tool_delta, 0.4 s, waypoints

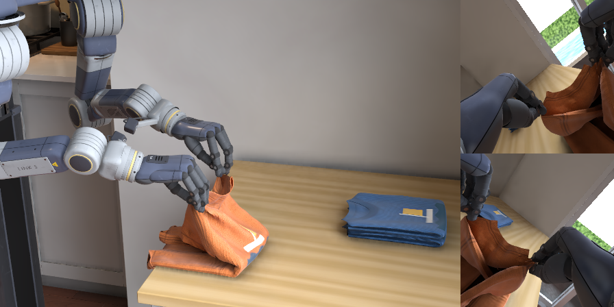R -63 554 1185, 54 84 3, 84 -54 -2, 0, tips 14 40 125, 21 52 126, 5 45 123, -13 47 122, -28 49 109. L -29 552 1331, 45 84 -29, -73 54 41, 0, tips 12 -51 121, 21 -46 124, 4 -53 126, -13 -47 122, -27 -49 109. Base. Camera 707, 0 36 93, 100 1 0

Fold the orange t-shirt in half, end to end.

R511436504488495502500t505532485i498479491m500497498r500500500l500501500 L514566503512496497501t507479489i498513494m501511495r500499500l500500500 B500500500
